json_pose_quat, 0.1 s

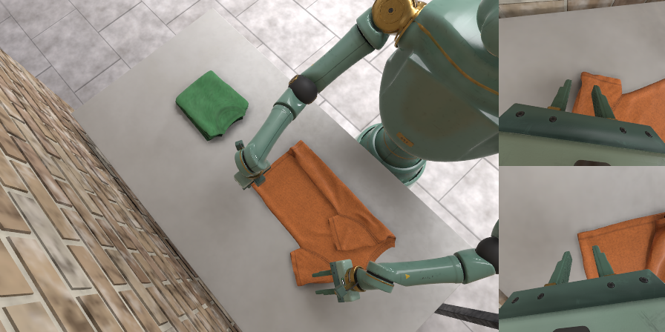R 572 -247 885, 1 0 -100, -100 5 -1, 40. L 647 128 865, 58 -38 -72, -55 -84 0, 39. Base. Camera 729 3 1979, -16 -26 -95, -74 67 -6
{"right": {"position": [0.572, -0.247, 0.885], "rotation": [0.003, -0.689, 0.724, -0.005], "gripper": 0.040}, "left": {"position": [0.647, 0.128, 0.865], "rotation": [0.109, 0.888, -0.264, 0.359], "gripper": 0.039}, "base": [0.000, 0.000, 0.000]}

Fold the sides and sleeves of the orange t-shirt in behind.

{"right": {"position": [0.575, -0.248, 0.878]}, "left": {"position": [0.652, 0.125, 0.862], "rotation": [0.112, 0.887, -0.270, 0.359]}}
